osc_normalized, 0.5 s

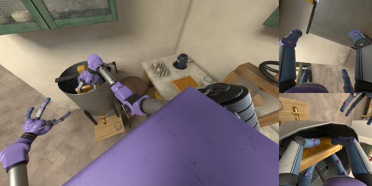R 742 1 128, 17 56 -81, 85 34 41, 59, tips 0 -39 179, 39 0 179, 0 39 179, -40 0 179. L 707 275 103, 82 -48 -29, -56 -75 -34, 195, tips 0 110 179, 110 0 179, 0 -110 179, -110 0 179. Camera 78 -46 721, 47 -37 -80, -62 -79 0

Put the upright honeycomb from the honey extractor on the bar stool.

[0.001, 0.001, -0.008, 0.000, 0.000, 0.000, 0.50, 0.000, 0.033, -0.001, -0.034, 0.000, -0.001, 0.000, -0.034, -0.001, 0.034, 0.000, -0.001, 0.000, 0.000, 0.000, 0.000, 0.000, 0.000, -1.00, 0.000, 0.000, 0.000, 0.000, 0.000, 0.000, 0.000, 0.000, 0.000, 0.000, 0.000, 0.000]
